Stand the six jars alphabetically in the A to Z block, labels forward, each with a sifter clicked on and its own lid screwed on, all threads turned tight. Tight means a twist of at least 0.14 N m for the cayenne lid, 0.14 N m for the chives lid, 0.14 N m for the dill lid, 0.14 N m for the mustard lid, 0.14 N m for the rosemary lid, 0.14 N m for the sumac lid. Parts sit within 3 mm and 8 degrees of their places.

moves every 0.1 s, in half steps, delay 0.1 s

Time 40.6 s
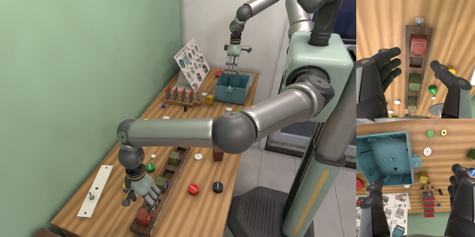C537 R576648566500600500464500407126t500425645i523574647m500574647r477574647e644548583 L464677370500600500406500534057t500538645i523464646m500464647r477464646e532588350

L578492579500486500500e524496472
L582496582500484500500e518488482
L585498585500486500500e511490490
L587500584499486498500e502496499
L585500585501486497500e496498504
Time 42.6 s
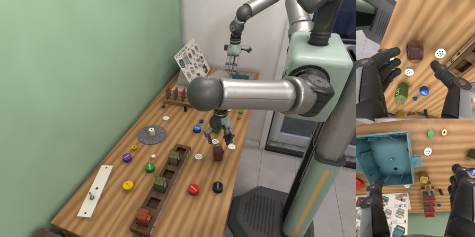C537 R576648566500600500464500407126t500425645i523574647m500574647r477574647e644548583 L539682447500600500401500488057t500538645i523464646m500463647r477464646e517581384

hold
hold
hold
L500500496
hold
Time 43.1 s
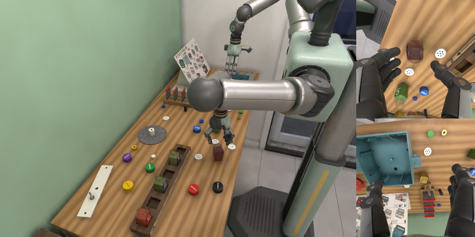C537 R576648566500600500464500407126t500425645i523574647m500574647r477574647e644548583 L539682447500600500401500488057t500538645i523464646m500463647r477464646e517581384

hold
L501498497
hold
hold
L502512499500498500500
L503526501500496500500e495512512
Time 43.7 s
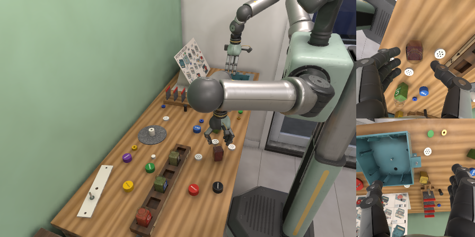C537 R576648566500600500464500407126t500425645i523574647m500574647r477574647e644548583 L539682446500600500401500488057t500538645i523464646m500463647r477464646e517581383

L503544501500494500500e492524515
L504558503500494500500e490540521
L504550503500496500500e492534520
L503532501500496500500e496522513
L504514498
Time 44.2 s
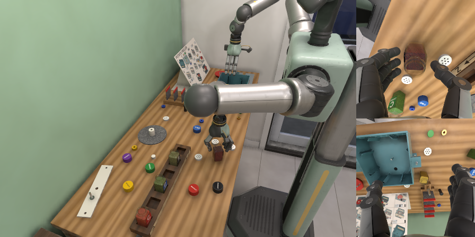C537 R576648566500600500464500407126t500425645i523574647m500574647r477574647e644548583 L539695448500600500401500483057t500538645i523464646m500463647r477464646e515589388

hold
hold
hold
Lt500498500i500501500m500502500r500502500
Lt500495500i500505500m500505500r500505500
Lt500491500i500508500
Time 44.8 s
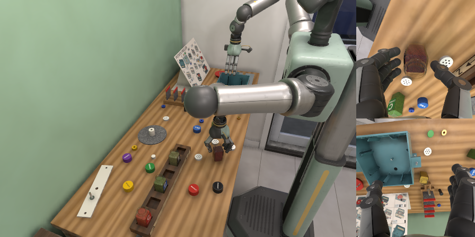C537 R576648566500600500464500407126t500425645i523574647m500574647r477574647e644548583 L540696447500600500402500483055t500537645i523464646m500465647r477465646e515590388

Lt500495500i500505500m500505500r500505500
Lt500495500i500505500m500506500r500505500
Lt500495500i500504500m500506500r500505500
Lt500498499i500501500m500501499r500501500
Lt500495499i500501500m500502499r500501500
Lt500491497i500503499m500504498r500503499
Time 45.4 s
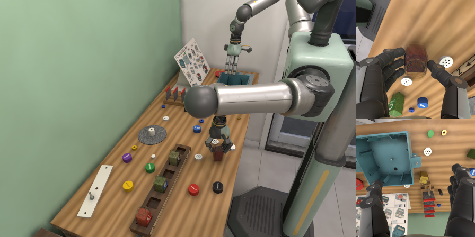C537 R576648566500600500464500407126t500425645i523574647m500574647r477574647e644548583 L540696447500600500401500483043t500531645i523471646m500470647r477471647e515590388

Lt500489497i500504499m500506499r500504499
L497496499i500505499r500505499
L486482503501506502500t500490498i500505499m500507499r500505499
L465462506501512502500
L431438510500522500500
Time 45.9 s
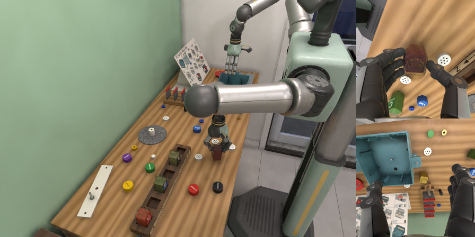C537 R576648566500600500464500407126t500425645i523574647m500574647r477574647e644548583 L536692448500600500401500487041t500529644i523472646m500471647r477471646e516587387

L403424516500532500500
L386436519500538500500
L381462522500540500500e502474517
L386490522500538500500e497486533
L394508520501536502500e492500542
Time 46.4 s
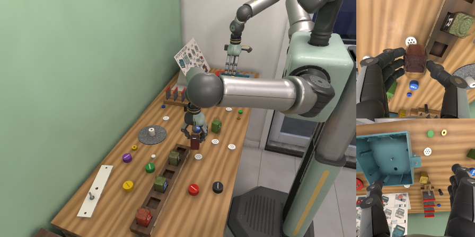C537 R576648566500600500464500407126t500425645i523574647m500574647r477574647e644548583 L509679453500600500402500517041t500529645i523472646m500471647r477472646e517579386

L423524512501528502500e491512536
L455530505501518502500
L480520501
L497506499
hold
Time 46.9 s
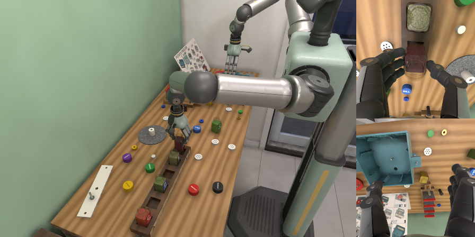C537 R576648566500600500464500407126t500425645i523574647m500574647r477574647e644548583 L493685456500600500406500535041t500529645i523472646m500471647r477472646e516581393

hold
hold
hold
L502500499
L504504498500502500500
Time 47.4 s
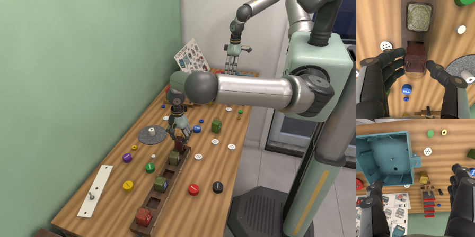C537 R576648566500600500464500407126t500425645i523574647m500574647r477574647e644548583 L493685456500600500406500535041t500529645i523472646m500471647r477472646e516581393

L504508498
L504508498
L502508499
L501508497
L503508496
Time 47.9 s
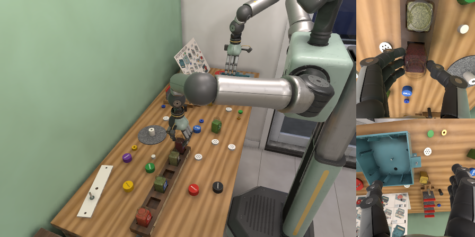C537 R576648566500600500464500407126t500425645i523574647m500574647r477574647e644548583 L494688456500600500407500536041t500529645i523472646m500471647r477472646e515583394

L503508496
L502510499
L502508499
L502508499
L502508499
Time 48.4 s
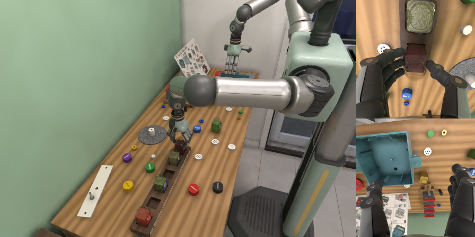C537 R576648566500600500464500407126t500425645i523574647m500574647r477574647e644548583 L494691456500600500407500536041t500529645i523472646m500471647r477472646e515585394

L502508499
L501508497
L501508497
L502508499
L504506498
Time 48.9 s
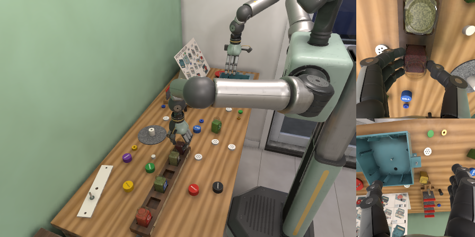C537 R576648566500600500464500407126t500425645i523574647m500574647r477574647e644548583 L493693456500600500407500536040t500529645i523472646m500471646r477472646e515586395

L503496496
hold
hold
L502498499
hold
